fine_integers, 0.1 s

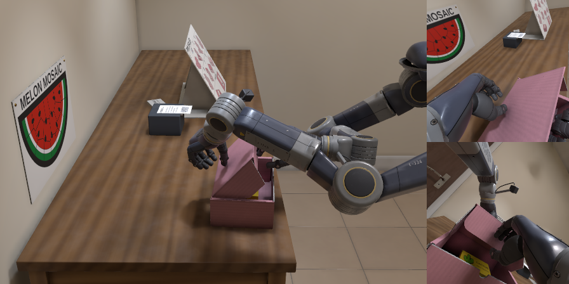R 522 -6 916, 82 -10 -57, 57 -4 82, 26, tips 15 26 124, 20 67 126, 4 68 126, -13 67 122, -27 70 110. L 645 -21 902, -28 -29 -91, -76 65 2, 18, tips 18 -29 125, 21 -62 125, 4 -62 125, -13 -63 122, -27 -65 109. Base. Camera 643 1076 1464, 1 -91 -42, -100 -1 -1
52161,-617,91588,16931,15434,7809,2637,1523,2621,12384,2006,6729,12560,368,6787,12553,-1266,6745,12164,-2713,7022,10957,64457,-2142,90167,11537,-24928,2151,1823,1850,-2905,12509,2119,-6243,12540,399,-6212,12514,-1276,-6260,12154,-2745,-6482,10921,0,0,0

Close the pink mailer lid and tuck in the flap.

52413,-670,91484,17079,15625,7569,2627,1492,2579,12388,2022,6834,12609,369,6753,12553,-1262,6673,12137,-2715,7016,10959,64112,-2108,90449,11265,-25002,2011,2134,1675,-2628,12550,2117,-6248,12538,397,-6206,12516,-1277,-6255,12157,-2746,-6530,10922,28,-2,-1
